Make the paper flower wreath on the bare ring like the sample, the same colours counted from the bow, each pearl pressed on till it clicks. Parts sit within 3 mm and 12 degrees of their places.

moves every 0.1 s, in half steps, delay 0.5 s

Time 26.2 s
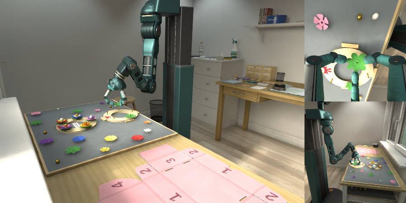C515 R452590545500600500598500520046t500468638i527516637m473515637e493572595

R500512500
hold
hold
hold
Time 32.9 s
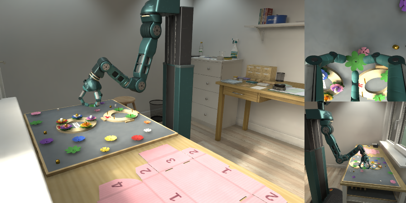C515 R421590542499600500599501517043t500467638i526515637m477513636e478568584

R603498492499476497500
R599494493501476498500
R581494494501482498500
R558494495501488498500
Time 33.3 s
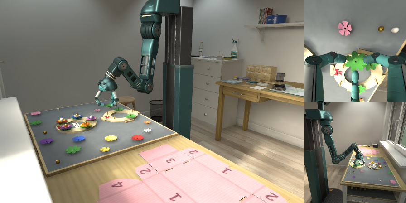C515 R443589541499600500594501534043t500467638i526515637m477513636e489572590

R530496497501494498500
hold
hold
hold
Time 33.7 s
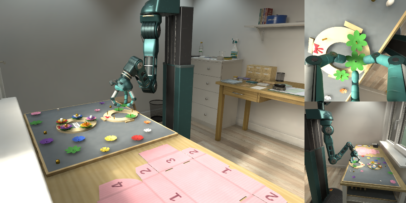C515 R464588539500600500587500550043t500467638i526515637m477513636e495573597

R502512501499500502500
R506524500499500504500
R506524502
R502518501
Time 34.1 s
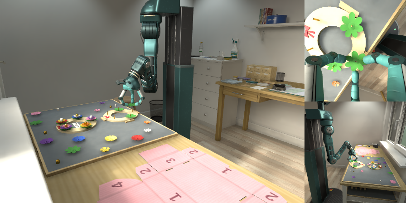C515 R472588538500600500584500555043t500467638i526515637m477513636e496573597

R500518500
R500520500
R500518500
R500518500
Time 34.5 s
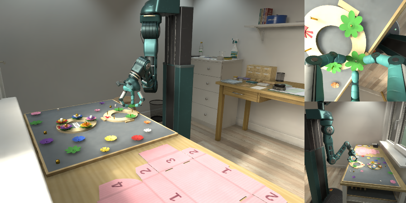C515 R473590538499600500584501555043t500467638i526515637m477513636e497573600

R500512500
hold
hold
hold
